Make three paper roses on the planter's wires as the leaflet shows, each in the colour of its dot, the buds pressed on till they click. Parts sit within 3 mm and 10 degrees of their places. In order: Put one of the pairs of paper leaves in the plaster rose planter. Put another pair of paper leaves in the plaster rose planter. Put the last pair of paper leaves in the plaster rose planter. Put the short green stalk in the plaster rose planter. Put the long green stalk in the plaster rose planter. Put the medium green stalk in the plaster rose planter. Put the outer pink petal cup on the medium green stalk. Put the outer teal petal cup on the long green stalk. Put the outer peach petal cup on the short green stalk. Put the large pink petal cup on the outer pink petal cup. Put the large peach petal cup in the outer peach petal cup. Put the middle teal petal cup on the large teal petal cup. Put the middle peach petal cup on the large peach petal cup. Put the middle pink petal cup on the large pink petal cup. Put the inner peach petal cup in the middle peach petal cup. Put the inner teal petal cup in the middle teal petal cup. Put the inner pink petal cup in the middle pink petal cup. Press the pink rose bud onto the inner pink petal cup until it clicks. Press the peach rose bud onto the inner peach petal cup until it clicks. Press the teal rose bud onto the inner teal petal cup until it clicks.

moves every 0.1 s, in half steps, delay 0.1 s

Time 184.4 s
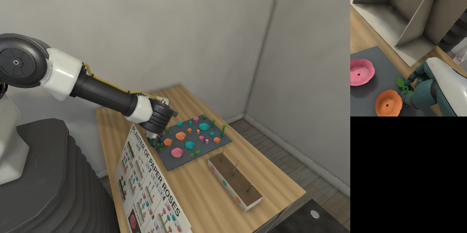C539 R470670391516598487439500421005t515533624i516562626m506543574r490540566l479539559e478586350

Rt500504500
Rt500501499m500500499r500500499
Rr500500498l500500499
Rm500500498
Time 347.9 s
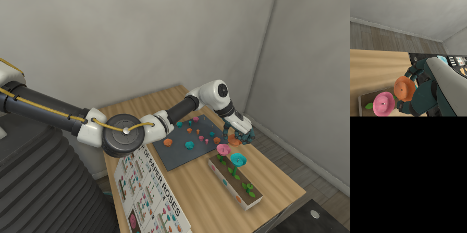C539 R553623354496600496596502474052t515513625i524579626m506579625r490541565l479539559e461575319

R540496394
R535504398501494497500
R522522411501492497500
R508538426503490498500
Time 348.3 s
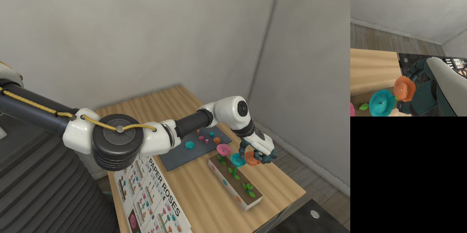C539 R562624332498600496597501477052t515513625i524579626m506579625r490541565l479539559e464566305

R496542456505492497500
R490534480505494497500
R489522498503496498500
R491512501
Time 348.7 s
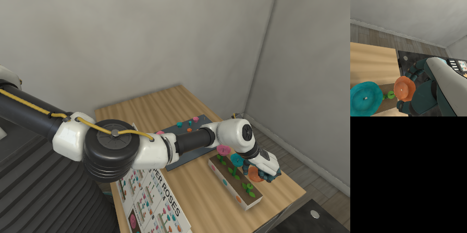C539 R562633324500600500598500483052t515513625i524579626m506579625r490541565l478539559e463564299

R494504502
R496498500
hold
hold
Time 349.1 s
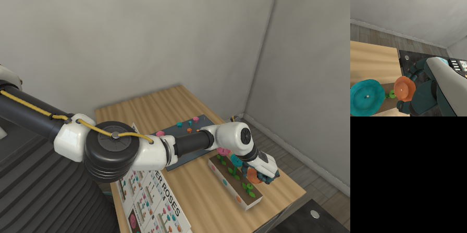C539 R562635324500600500599500483052t515513625i524579626m506579625r490541565l478539559e462566300

hold
hold
R494494502
R491492501
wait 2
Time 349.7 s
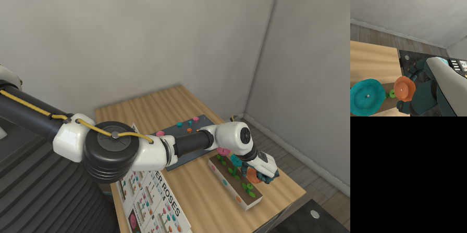C539 R561634325500600500599500483052t515513625i524579626m506579625r490541565l479539559e462566299

hold
R496506500
R494518502
R494528502
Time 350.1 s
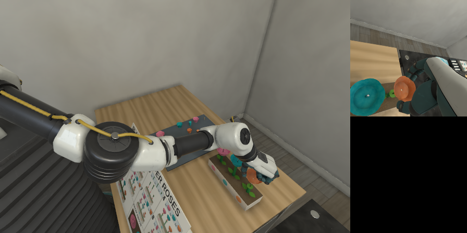C539 R561636324500600500599500483052t515513625i524579626m506579625r490541565l479539559e462566300

R496526500
R496518500
R496508498
R495502496
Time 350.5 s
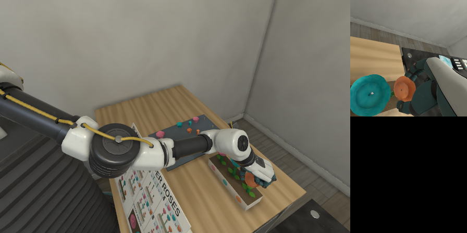C539 R562641325500600500599500483052t515513625i524579626m506579625r490541565l479539559e461572305

R496502498
R496510498
R494518502
R492518503i500501500m500501500
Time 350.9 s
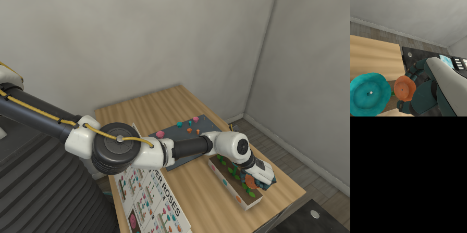C539 R562644324500600500599500483051t515513625i524579626m506579625r490541565l478539559e460573308

R494510502
hold
hold
R493494500
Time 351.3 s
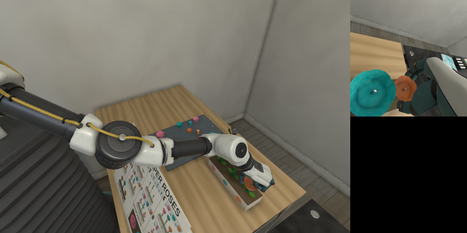C539 R562647324500600500599500483052t515513625i524580626m506580625r490541565l478539559e460575312

hold
hold
Rt500499500i500501500m500502500
Rt500495500i500505500m500505500r500500501
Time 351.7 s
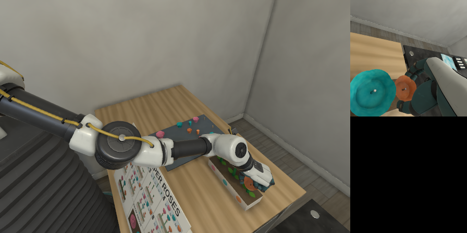C539 R562647324500600500599500483052t515513625i524580626m506580625r490541565l479539559e460575312

Rt500493500i500507500m500507500
hold
hold
R494492499
R494482499
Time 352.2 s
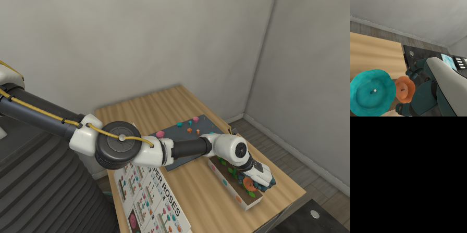C539 R562647324500600500599500483065t515507625i524587626m506587625r490540566l479539559e460575312

R496470500498498501500
R498448508496488505500
R501430521493476511500
R502420541491462513500
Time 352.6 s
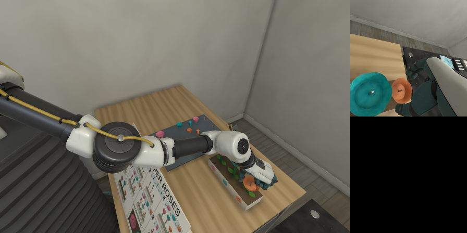C539 R562642325499600499599501486066t515507625i524587626m506587625r490540566l479539559e461572308

R496426564494450513500
R483450586498444511500
R471474601501442509500
R459494607503442508500
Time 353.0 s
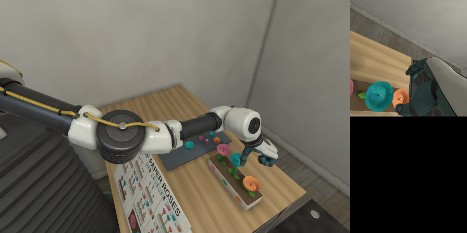C539 R562628336492599492598510519066t515507625i524587626m506587625r490540566l479539559e465566310

R452502604504442507500
R445510596506440506500
R441516587506442506500
R436520578506442506500
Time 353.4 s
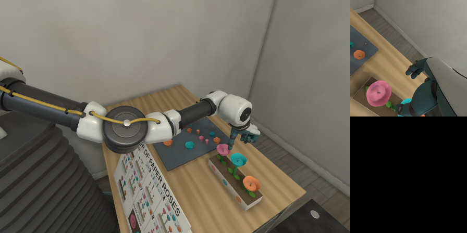C539 R553629358490599491580513558066t515507625i524587626m506587625r490540566l479539559e465568317

R429524575506442506500
R425530569507442503500
R422534561508442502500
R421540550508442502500
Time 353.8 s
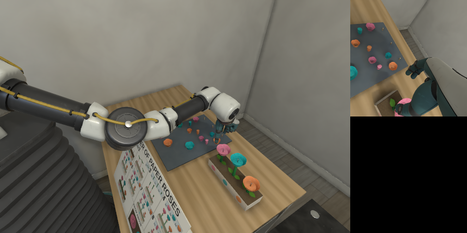C539 R540635375491599491549512586066t515507625i524587626m506587625r490540566l479539559e463573322

R417542545508442502500
R412546541509442499500
R412548537511444498500
R420548527511450495500
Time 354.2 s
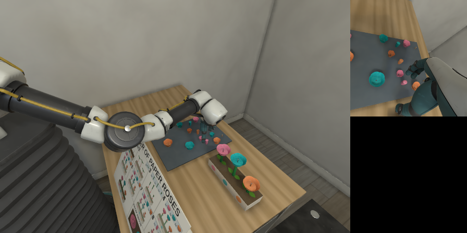C539 R523645385493600494509507599066t515507625i524587626m506587625r490540566l479539559e459578324

R438542518510458494500
R460534508506472494500
R476526503504482495500
R490518499
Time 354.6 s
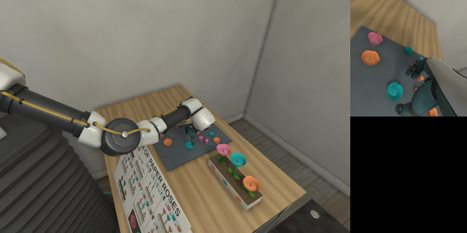C539 R510655390499600499479501598066t515507625i524587626m506587625r490541566l479539559e455583325

R494514499
R497506499500500500500
hold
hold
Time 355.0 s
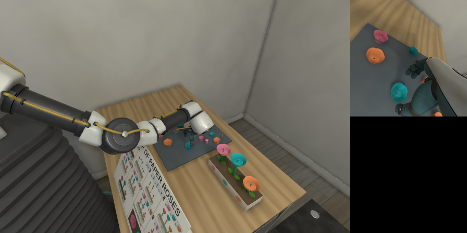C539 R509659390500600500475500597066t515507625i524587626m506587625r490540566l479539559e454584328

R496494498
hold
hold
hold
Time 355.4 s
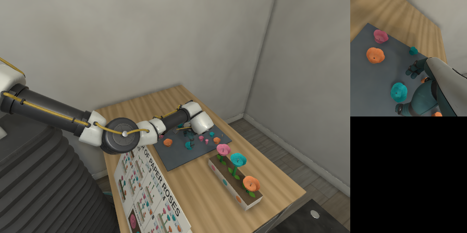C539 R509659390500600500475500597066t515507625i524587626m506587625r490540566l479539559e454584327

hold
R499496498
hold
R499496498
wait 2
R496496500
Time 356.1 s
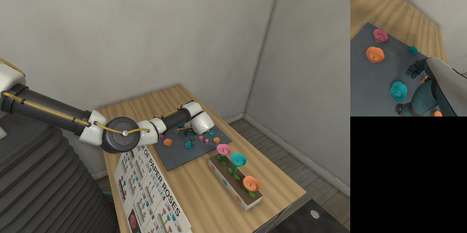C539 R510659390500600500475500597066t515507625i524587626m506587625r490540566l479539559e454584328

R497502499t500504500i500496500m500495500
R497514499
R497526499i500496500
R498532501t500501500i500499500
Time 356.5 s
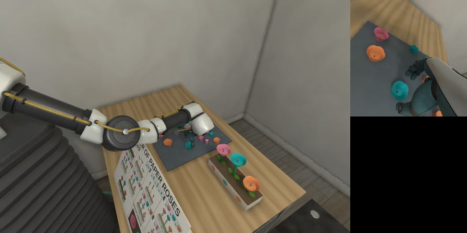C539 R510661390500600500475500597059t515510625i524584626m506583625r490540566l479539559e454584330

R496528500t500503500i500499500m500498500r500500498l500500499
R496518500t500501500m500499500r499500500l501500500
R494508499t500502500i500498500m500498500r500500499l501500499
Rt500500499i500499500m500501500r500500501l500500501
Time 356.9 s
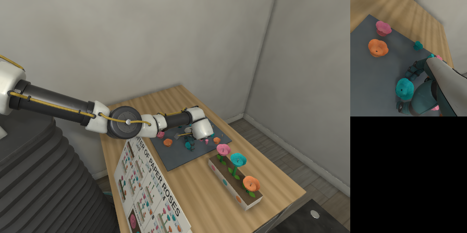C539 R510667390499600500475500597056t515512625i524583626m506581625r490540565l479539559e454582339

Rm500501500
Rl500500501
hold
Rt500500501
Rt500506501i500495500m500495500
Rt500505500
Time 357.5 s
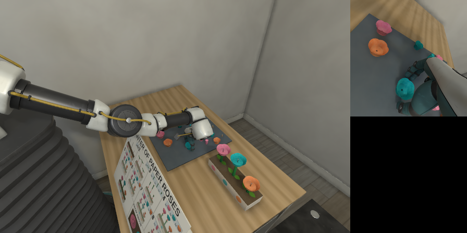C539 R510668390500600500475500597055t515512624i524581626m506582625r490540566l479539560e454581341

Rt500505500i500495500m500495500
Ri500499500m500499500
Rt500503500i500498500m500498500r500500498l500500498
Rt500501500i500498500r500499500l501500500
Rt500503499i500497499m500497499r500500499l500500499
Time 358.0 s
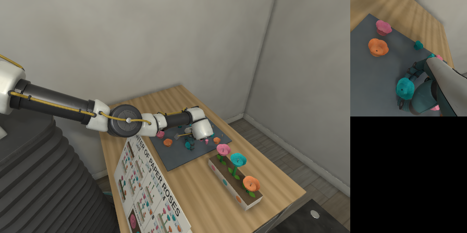C539 R510668390500600500475500597043t515518625i524576626m506576625r490540565l479539559e454581340

Rt499500500i500500499m500499500r500500501l500500501
Rm500501500
Ri500501500m500501500
hold
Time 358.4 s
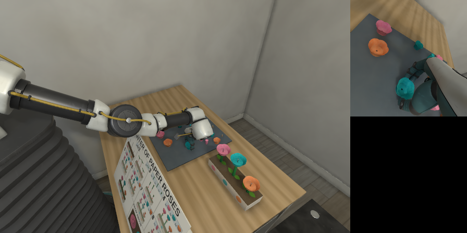C539 R510668390500600500475500597041t515519624i524575625m506575625r490540565l479539559e454581340

hold
hold
hold
R496482498
